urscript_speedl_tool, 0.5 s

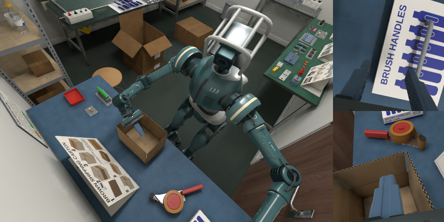R -43 788 383, 58 56 -59, -72 1 -69, 0. L 333 891 -100, -19 96 -19, -70 0 71, 51. Base. Camera 1019, 9 82 56, 99 -11 0

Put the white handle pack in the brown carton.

speedl(in_tool([0.000, 0.000, 0.000, 0.00, 0.00, 0.00]), a=5) # right
rq_move(255) # right
speedl(in_tool([0.033, 0.119, 0.001, -0.01, 0.00, 0.03]), a=5) # left
rq_move(138) # left
set_base([0.000, 0.000, 0.000])
